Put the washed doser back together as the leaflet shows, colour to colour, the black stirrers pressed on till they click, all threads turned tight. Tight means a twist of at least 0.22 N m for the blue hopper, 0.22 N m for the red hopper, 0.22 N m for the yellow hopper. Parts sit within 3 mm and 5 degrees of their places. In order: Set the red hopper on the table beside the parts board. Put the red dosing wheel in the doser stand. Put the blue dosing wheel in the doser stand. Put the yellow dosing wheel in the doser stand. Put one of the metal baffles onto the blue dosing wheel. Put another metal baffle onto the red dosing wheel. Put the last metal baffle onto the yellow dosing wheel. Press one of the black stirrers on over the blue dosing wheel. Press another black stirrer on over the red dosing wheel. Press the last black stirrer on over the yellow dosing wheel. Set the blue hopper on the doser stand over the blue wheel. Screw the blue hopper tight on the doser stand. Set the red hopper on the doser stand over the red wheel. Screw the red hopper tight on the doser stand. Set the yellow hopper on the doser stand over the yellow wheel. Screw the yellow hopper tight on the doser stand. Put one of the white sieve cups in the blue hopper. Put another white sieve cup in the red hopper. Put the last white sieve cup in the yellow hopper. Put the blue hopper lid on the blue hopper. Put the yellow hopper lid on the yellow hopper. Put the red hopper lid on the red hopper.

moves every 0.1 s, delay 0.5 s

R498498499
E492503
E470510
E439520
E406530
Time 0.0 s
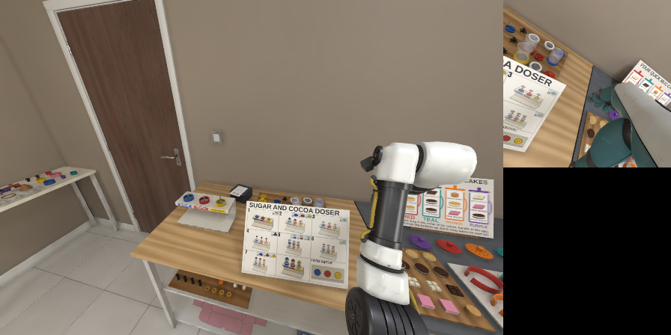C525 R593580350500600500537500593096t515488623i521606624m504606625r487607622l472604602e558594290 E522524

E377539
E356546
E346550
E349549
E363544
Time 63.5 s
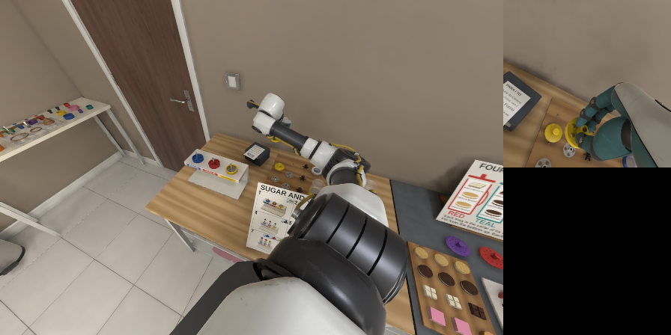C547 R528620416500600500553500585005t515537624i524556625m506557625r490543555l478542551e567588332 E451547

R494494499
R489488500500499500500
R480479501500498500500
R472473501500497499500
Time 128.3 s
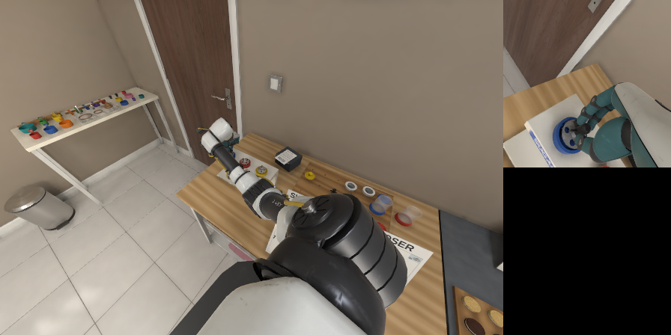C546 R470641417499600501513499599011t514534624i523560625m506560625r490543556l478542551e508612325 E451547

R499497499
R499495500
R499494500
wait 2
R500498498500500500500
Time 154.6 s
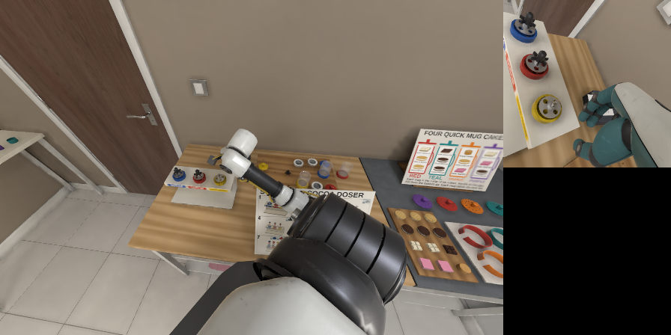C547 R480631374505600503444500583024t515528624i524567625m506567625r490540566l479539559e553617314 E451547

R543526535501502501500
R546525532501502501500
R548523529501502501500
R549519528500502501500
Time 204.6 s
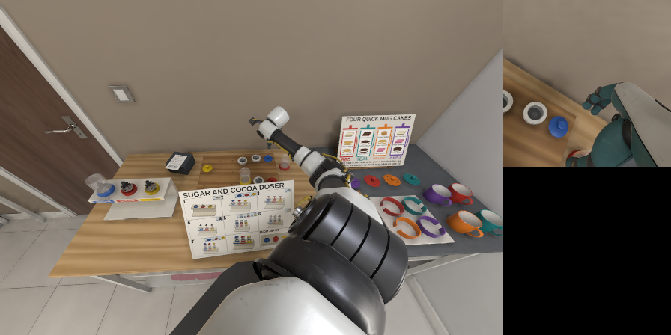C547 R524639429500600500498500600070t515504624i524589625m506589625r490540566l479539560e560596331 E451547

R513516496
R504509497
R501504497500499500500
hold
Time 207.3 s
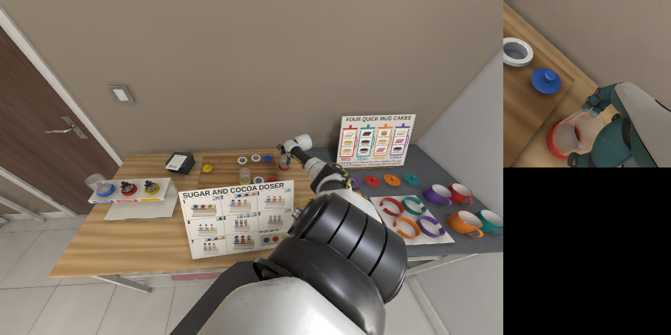C547 R549671430499600500482500598055t515511624i524582626m506582626r490540566l479539560e560600328 E451547

Rt502530493i498481497m500482496
Rt501525494i499486498m500486497r500500497
R499495498t500516497i499490499m500491498r500500497l500500498
R499488498501500499500t500512498i499493499m500493499l500500498
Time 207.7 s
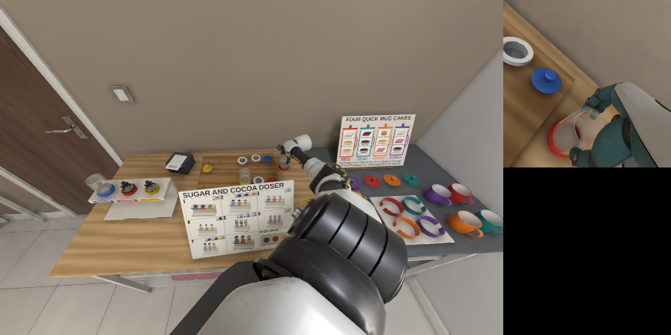C547 R549672430499600500482500598049t516516624i524581625m506581625r490540564l479539557e559600329 E451547

R497480499t500509499i499495499m500495499r500501497l500500498
R494474499501499499500t500508499l500501498
R485467500500496500500t500512499i499494500m500494499
R473461500500494500500t500518497i499491499m500491498r500501499
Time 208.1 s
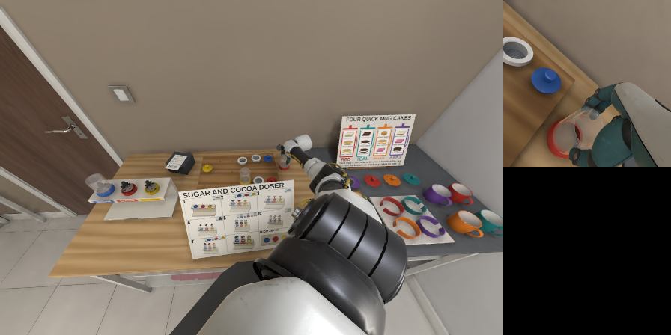C547 R549672430499600500482500598050t515515624i524580625m506580625r490540560l479540554e559600328 E451547

R462458499500492500500t501521496i499489499m500490498l500501499
R456460497500491500500t501521496r499501499
R454461495499490500500r499501499
R454461493499490500500t501520497r499502499
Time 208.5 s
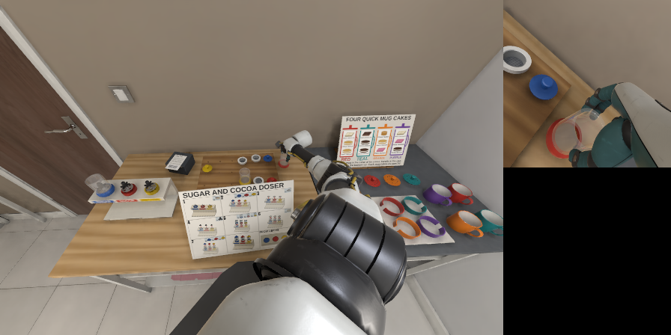C547 R547665430501600501481499598051t515514624i524580625m506580625r490541557l479540552e563598328 E451547

R455462491500489500500t501519497i499490499
R455462488500489500500
R457462485500489501500t501518497
R457462482500488501500
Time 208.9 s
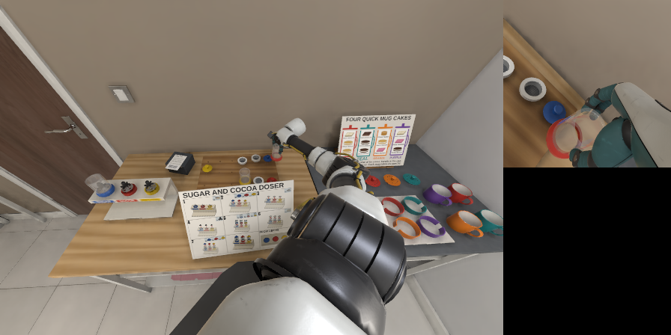C547 R533650430501600501471499596050t515515624i524580625m506580625r490542556l478542551e567592329 E451547

R457462479500487500500i499491499m500491498
R457463476499487500500
R459465474499486500500
R460467472500486500500
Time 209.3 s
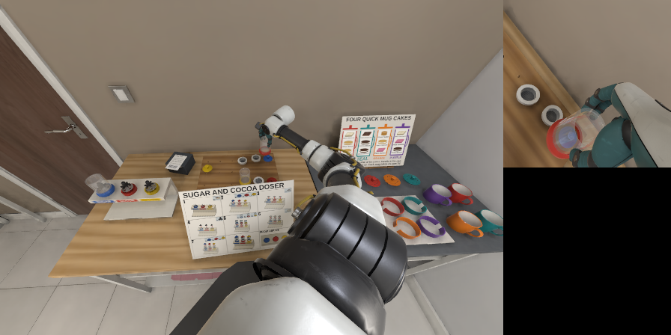C547 R515636426501600501457500590050t515515624i524580625m506580625r490543556l478542551e564591332 E451547

R461470472500486500500
R463473473500486500500
R468478477499488500500
R474484482499491500500
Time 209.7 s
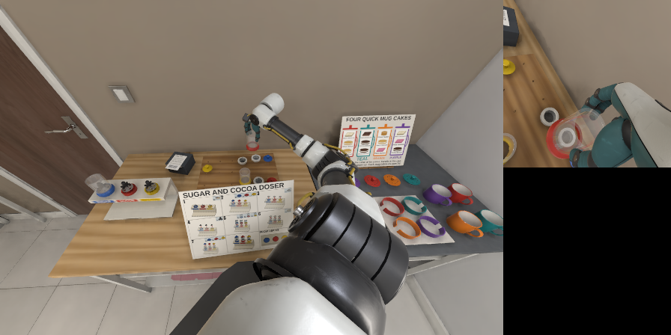C547 R499622418501600500442500582050t515515624i524580625m506580625r490543556l478542551e560591334 E451547

R482489488500493501500
R489493493
R496496496500498500500
hold
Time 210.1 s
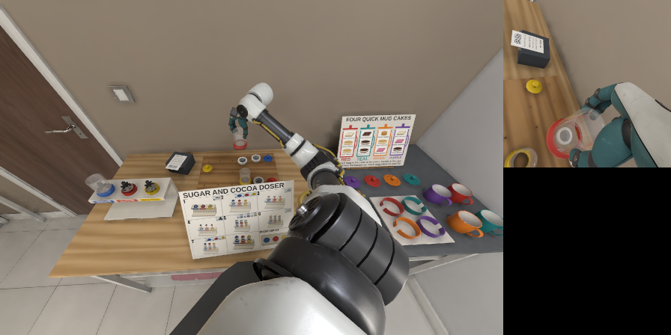C547 R484611407501600501428500569050t515515624i524580625m506580625r490543556l478542551e553594336 E451547

hold
R499498499
hold
hold
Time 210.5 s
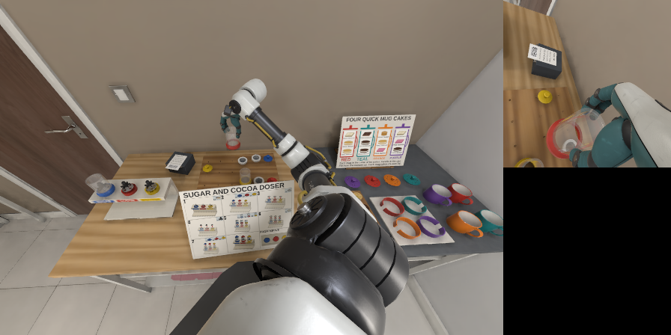C547 R478607403500600501422500563050t515515624i524580625m506580625r490543556l478542551e546596337 E451547

hold
hold
hold
R501498499
hold
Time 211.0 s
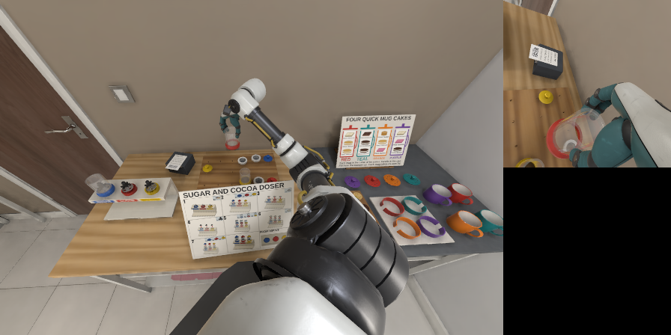C547 R478607403500600500422500563050t515515624i524580625m506580625r490543556l478542551e544597337 E451547

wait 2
B500501500
B505507502
B513519505
B521531507
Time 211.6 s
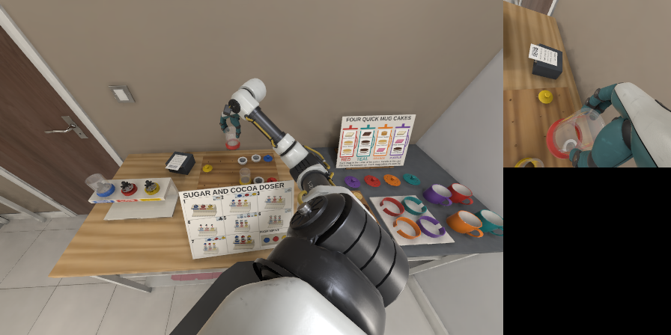C547 R478607403500600500422500563050t515515624i524580625m506580625r490543556l478542551e545596337 E451547

B527541509
B531547511
R496499499 B531547512
B528542510
B522533508
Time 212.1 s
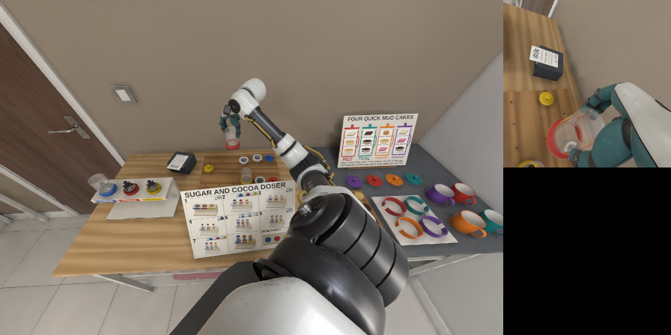C547 R477607403500600500422500563050t515515624i524580625m506580625r490543556l478542551e541596336 E451547

B513519505
B505507502
hold
hold
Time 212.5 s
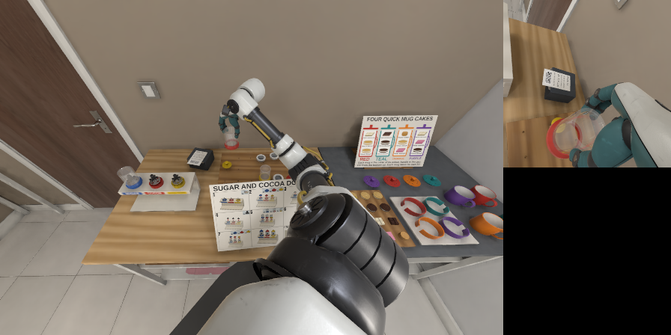C547 R477607402500600500422500563050t515515624i524580625m506580625r490543556l478542551e541597336 E451547

Rt502517498m501493499
Rt502516498
Rm501494499
Rm500494499
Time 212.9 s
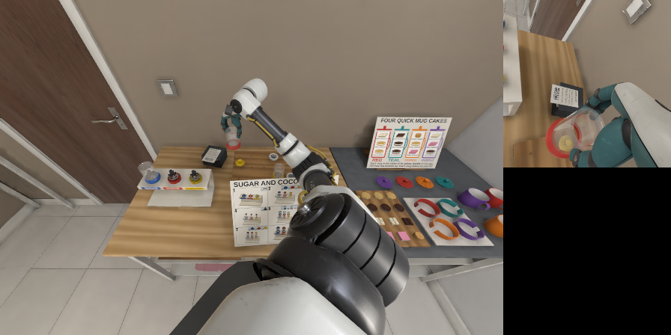C547 R480607404501600500422500563050t514515624i524580625m506579625r490543556l478542551e550596337 E451547

hold
Rt502515498i499492499
hold
hold
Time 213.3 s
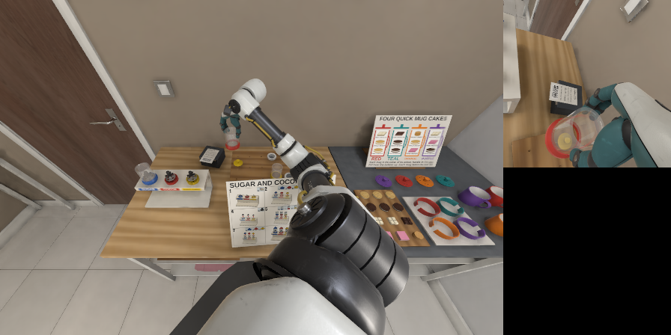C547 R478608403500600500422500563049t514515624i524580625m506579625r490543556l478542551e544596336 E451547

R493495497500499500500
R486491496500498500500
R477486494500496500500
R470482492500493500500
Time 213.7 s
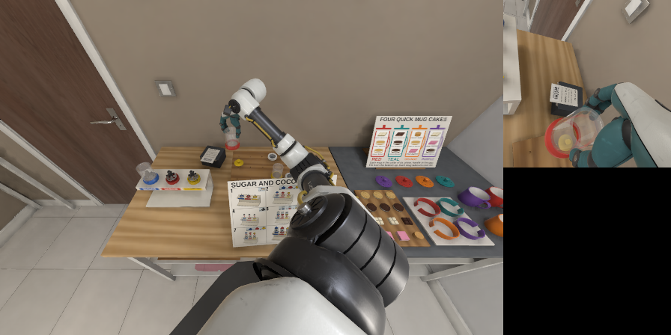C547 R478608403500600500422500563050t515515624i524580625m506579625r490543556l478542551e545596337 E451547

R461479488500490500500
R455477484500488500500
R452480479500486500500
R451484476501485500500
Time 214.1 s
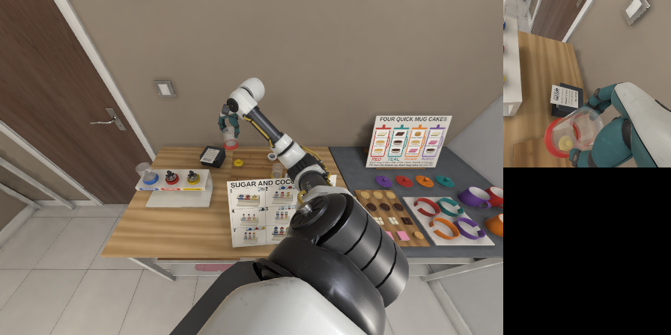C547 R477607403500600500422500562050t515515624i524580625m506579625r490543556l478542551e541597337 E451547

R451491475501484500500
R452497474500484500500
R452504474500484500500
R452510474500484500500
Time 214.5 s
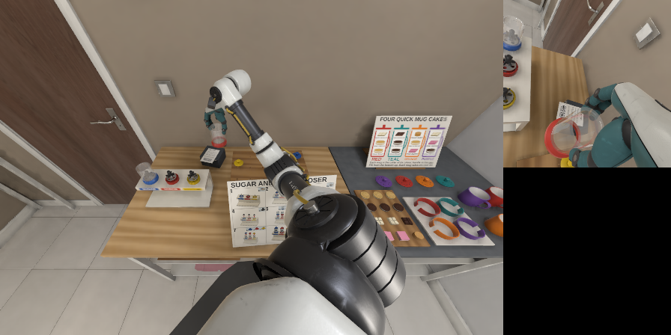C547 R462600399500600500414500552050t515515624i524580625m506579625r490543556l478542551e522599337 E451547

R453516475500485500500
R455520476500486500500
R457524479500488501500
R458528482501489501500
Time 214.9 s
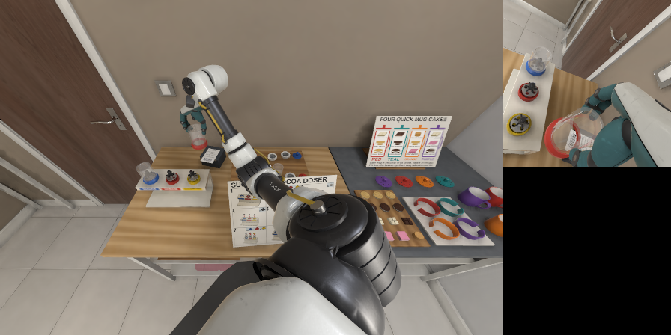C547 R443596390500600500405500533050t515515624i524580625m506579625r490543556l478542551e501597333 E451547

R465530487501491500500
R472530491501493500500
R482525496500495501500
R490518498500497501500
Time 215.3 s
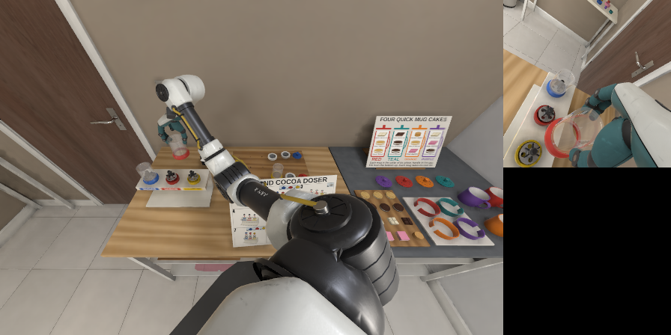C547 R425603380501600500401501512050t515515624i524580625m506579625r490543556l478542551e487597326 E451547

R497509499
hold
hold
hold
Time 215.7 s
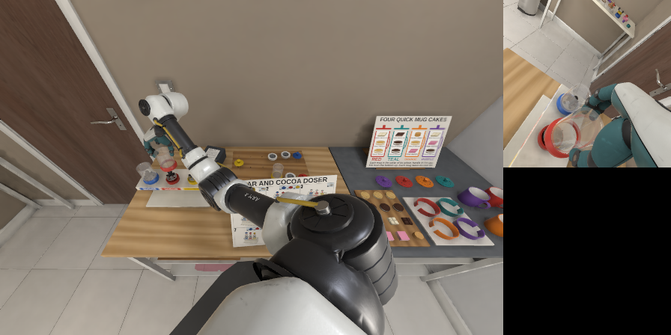C547 R411615375501600500400501499050t515515624i524580625m506579625r490543556l478542551e479596320 E451547

hold
R500498501
R500498503
R500499502
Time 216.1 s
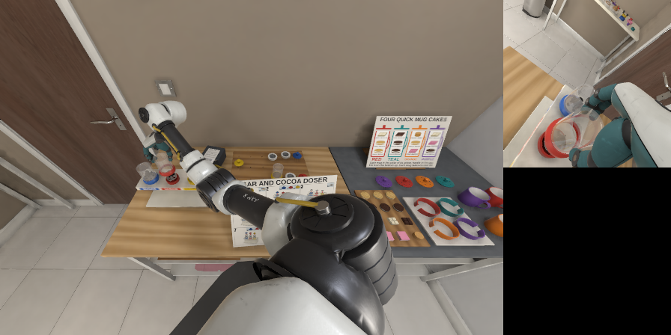C547 R408620375500600500400500496050t515515624i524580625m506579625r490543556l478542551e478596319 E451547

R500501500
R500504498
R500506498
R500509498
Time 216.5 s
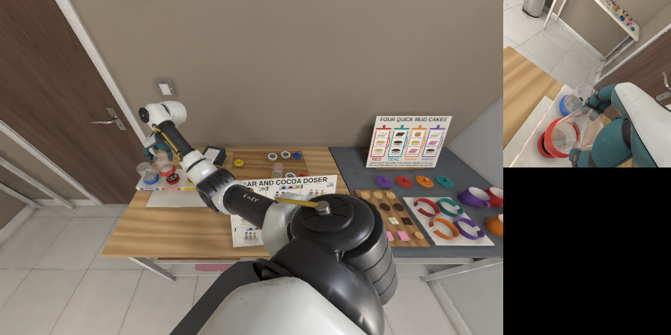C547 R408620375500600500400500496050t515515624i524580625m506579625r490543556l478542551e478596319 E451547

R500512498
R501516498
R501518498
R501517499
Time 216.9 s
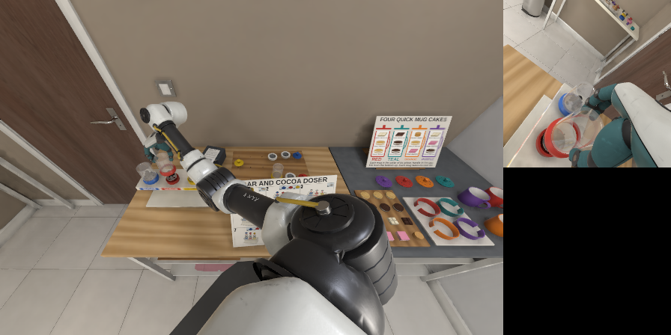C547 R408622376500600500400500496050t515515624i524580625m506579625r490543556l478542551e478595320 E451547

R500513499
R500509498
R500506498
R500503498
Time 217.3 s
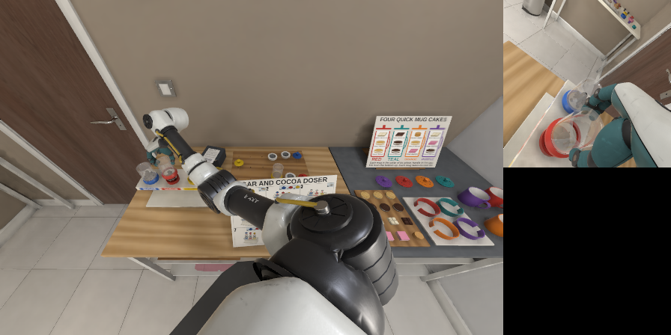C547 R408628376500600500400500496050t515515624i524580625m506579625r490543556l478542551e479597319 E451547

R500501498
hold
R500499499
hold
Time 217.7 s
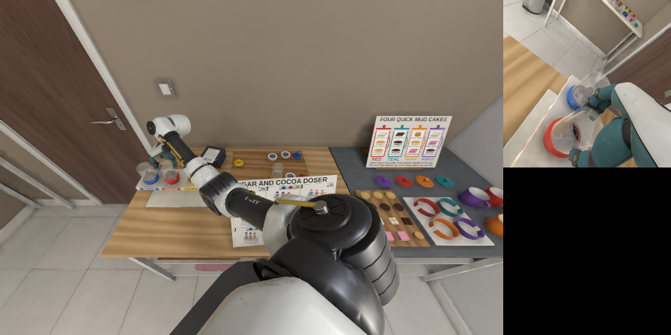C547 R408633376500600500400500497050t515515624i524580625m506579625r490543556l478542551e480599318 E451547

hold
R500499499500522500500t500515498m500495499
R500499499500544500500
R500499498501558500500
R500499499501561500500
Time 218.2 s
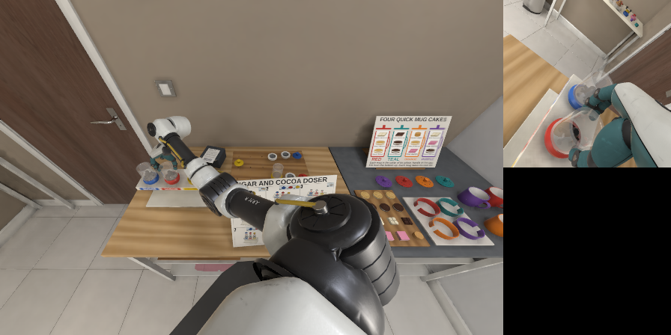C547 R408635376500600500400500496050t516515624i524580625m506579625r490543556l478542551e480599318 E451547

R499499499501560500500
R499499500501558500500
R499499500501557500500
R499499500501556500500
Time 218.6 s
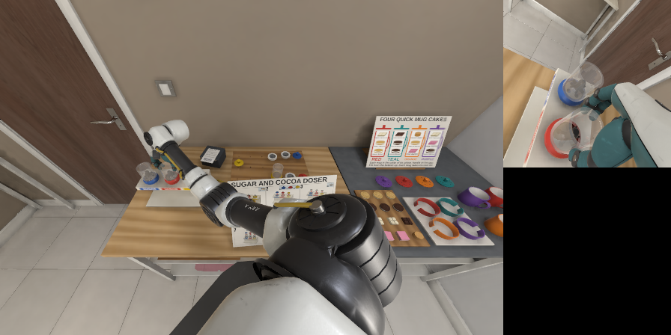C547 R408635376500600499405500533050t515514624i525580625m506578625r490543556l478542551e480604313 E451547

R499499500501551500500
R499499501501546499500t504517498i499494500
R499499501501541499500t505516498i499495500m500497500
R500499500501531499500t503507500i500498500m500499500
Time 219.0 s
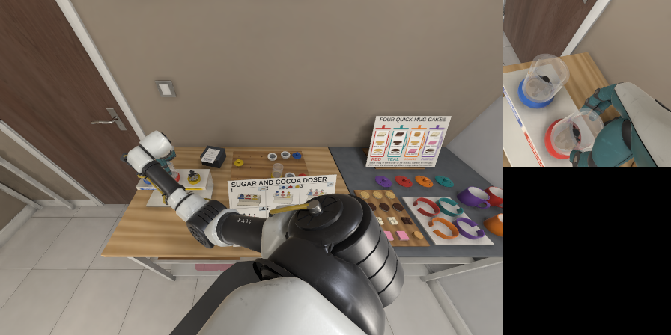C547 R408635376500600499457501590050t514513624i524579625m506578625r490543556l478542551e474607301 E451547

R501499498501520500500t501500500i500501500m500501500
R501499498500501500500t501498500i500503500m500503500
R500499498500483500500t501496500i500505500m500505500
R501499498500470500500t502495500i500507500m500507500r500499502l500499501
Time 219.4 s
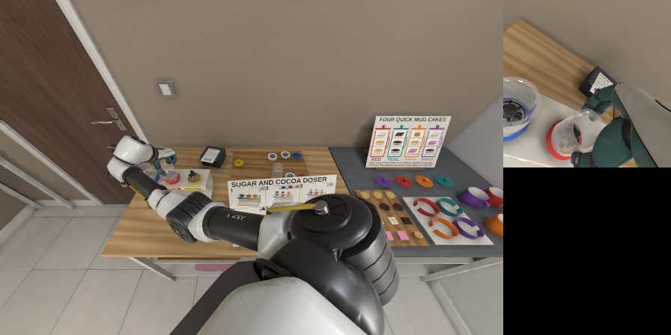C546 R408635376500600500522500598050t511513624i524578625m506578625r490543556l478542551e465597300 E451547

R501498497500463500500t503495500i500505500r500498506l500498505
R501497497500456500500t502499500r500499504l500499504
R501498498500449500500r501497504l500500505
R501498499501445500500r501498504l501499504
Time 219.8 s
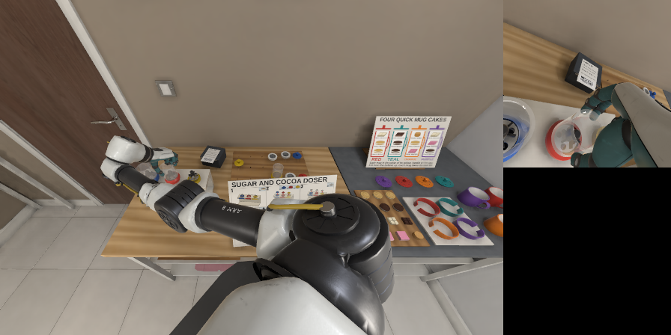C547 R408635376500600500538500592054t512511624i524580625m506580625r490543556l478542551e461588302 E451547

R500498499501444501500t501501500m501500500l501499504
R500498499500442501500r500500502l501499503
R500498499500440500500t501505500i500496500m500497500r499501503
R500498499500438500500t500506500i500495500m500495500
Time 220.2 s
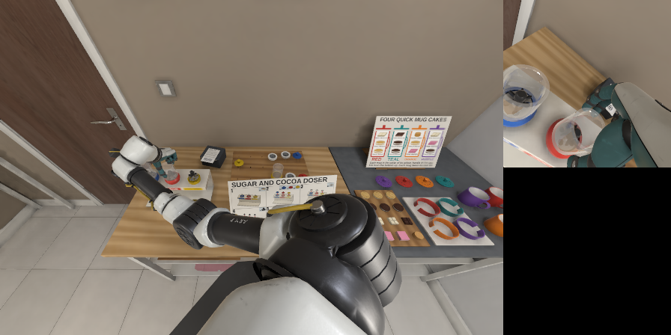C547 R408635375501600499486501599064t514506624i524585625m506586625r490541560l478540555e468602298 E451547

R500498499499440500500t500506500i500495500
R500497498499454501500t500505500i500495500m500495500
R500497497499474501500i500498500m500498500
R501498497499506500500t501520497i499490499m500492498r500500498l500500498
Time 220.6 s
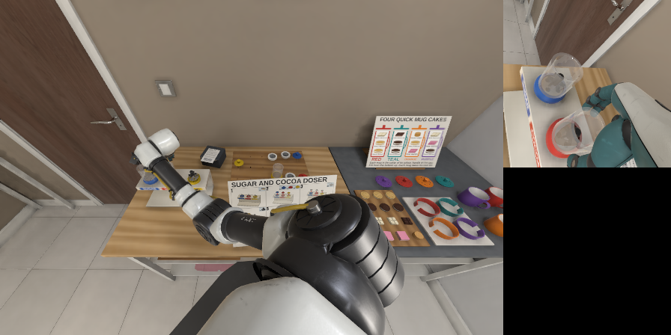C547 R408635375501600500421500561063t515508624i524585625m507586625r491539564l479539559e477609303 E451547

R501498498499535500500t502535491i498484497m500485496r500500497
R501498498500555500500t503537490i498482497m500483495l501500497
R500498498500561500500t503535491i498481497m499482496r500500497
R499498498500560500500t503530493i498483497m499484496r500500497l501501497
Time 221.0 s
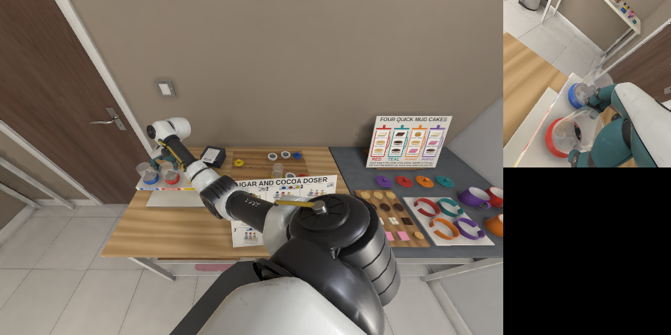C547 R408635375500600501400500495053t515513624i524581625m506581625r490540566l479539560e480601316 E451547

R499498499500559500500t503525495i498486498m500487497
R500498499501557499500t503519497i499489499m500491498r500500497l500500498
R500498499501557499500t502515498i499492499m500493499r500501497l500500498
R500498499501554499500t501511499i499494500m500495500l500500498
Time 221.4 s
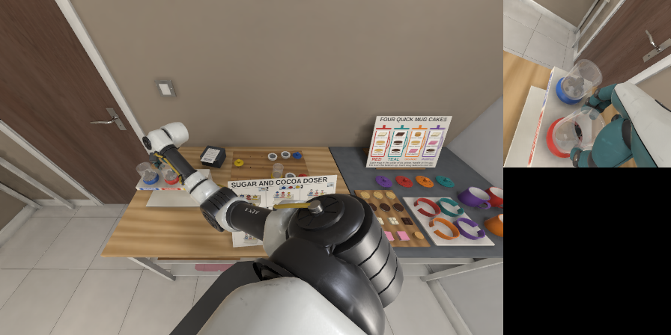C547 R408635375500600500409500541049t514516624i524581625m506580625r490540564l479539557e480606310 E451547

R500498499501547499500t501511499r500501497l500501498
R500498499501542499500t501513498m500495499l500501498
R500498500500537500500t501511499i499495499m500496499
R501498499500527500500t501503500i500499500m500499500r500500501l500500501
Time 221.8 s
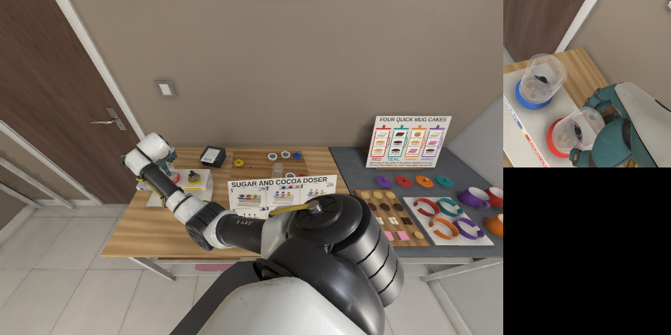C547 R408635375500600499465501594050t515515624i524580625m506580625r490540560l479540555e474608299 E451547

R501498499t501499500i500502500m500502500
R501498499500493500500t501497500i500504500m500504500
R501498499500477500500t501495500i500506500m500506500r500500501l500499501
R501499498500469500500t501495500r500499503l500500502
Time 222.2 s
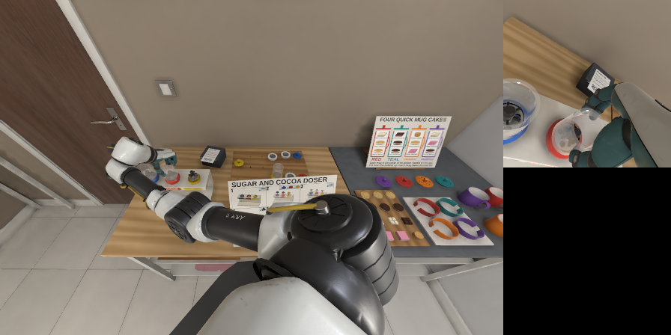C547 R408635375500600500527500596051t514513624i524580626m506579625r490541557l478541552e465597300 E451547

R500498498500463500500t500497500r500498503
R500498498500455500500t500499500r500500506l500500502
R500498499501448500500t500501500r500501504
R501498499501445500500r500501503l500500502
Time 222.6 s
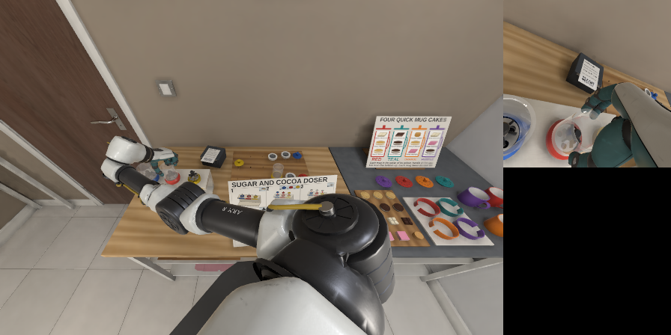C547 R408635375500600500540500592055t514511624i524581626m506581625r490541558l478541553e462590302 E451547

R501498499500443500500r500500502
R500498499500442501500
R499498499500440501500t500505500i500495500m500495500l501499503
R500498498500438501500
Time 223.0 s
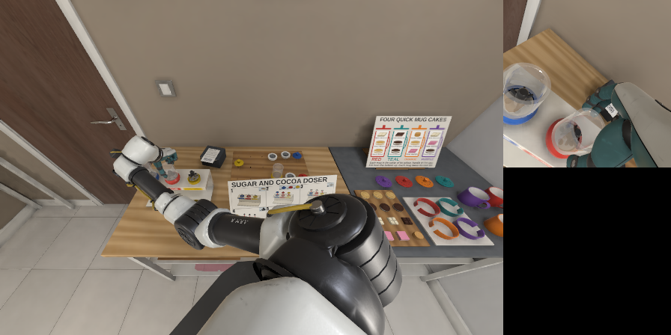C547 R408635375500600499482501598064t515507624i524586626m506586625r490540563l478540555e469603298 E451547

R500497498499441500500t500505500m500495500
R500497498499457500500t500504500i500495500m500495500
R500497498499476501500t500504500i499500500m501500500
R501498496499491501500t500506500i499497500m500497499
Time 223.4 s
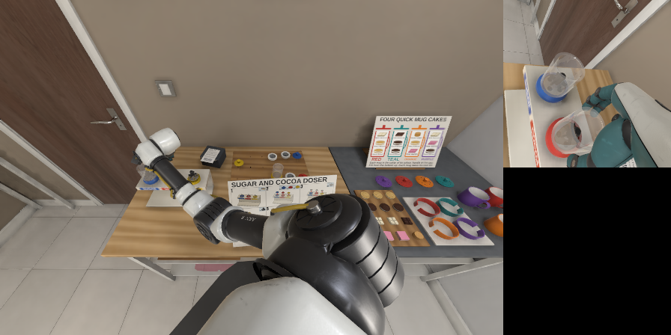C547 R408635375501600500418500558063t515507624i524586626m506586625r490540566l478540557e477609303 E451547

Rt501522497i499490499m500490498r500501498l500500498
R501498497t503535491i499481497m500482495r500500497
Rt504536490i499480497m500481495l501500497
Rt504533491m500480495r500500497
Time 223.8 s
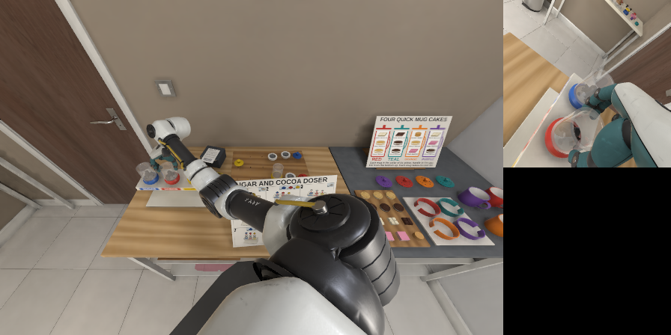C547 R408635375500600501400500493053t515512624i524582626m506580626r490540566l479539559e480600317 E451547

R500498498500512499500t503527494i498483498m500483496r500500497l501501498
R500499498500533499500t502522495i498487498m500486497l501501498
R501499497500550500500t502515498i499491499m500490498r500500497l500500498
R501499497500559500500t502512498i499493499m500493498l500500498
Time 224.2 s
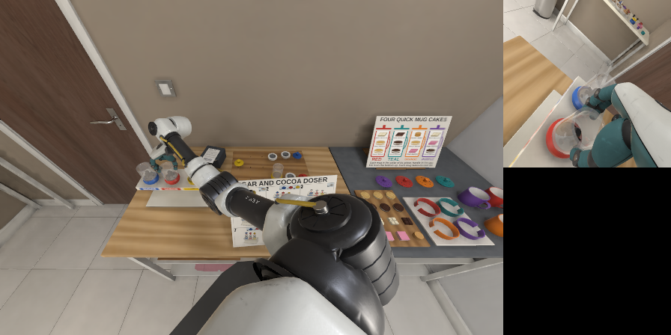C547 R408635375500600500401500489050t515516624i524581626m506581625r490540564l478539558e480598318 E451547

R501499498500560500500t502509499i499494500m500494499r500500497l500500498
R500499498500560499500t503508499l500501498
R500499498501557499500t503512499i499492500m500491499r500501498l500501498
R500499498501556499500t502517498i499489499m500489498
